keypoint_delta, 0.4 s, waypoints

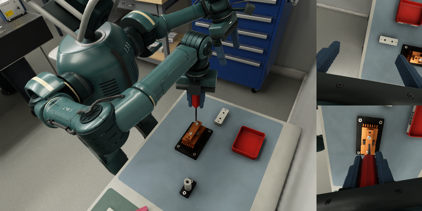R 54 511 470, -1 100 -2, 96 0 -27, 24. L 191 461 646, 26 95 -19, -58 0 -81, 102. Base. Camera 704, -10 73 68, 99 13 0

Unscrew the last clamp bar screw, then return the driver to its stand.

R492494486535500506465500494 L500500500 B500500500
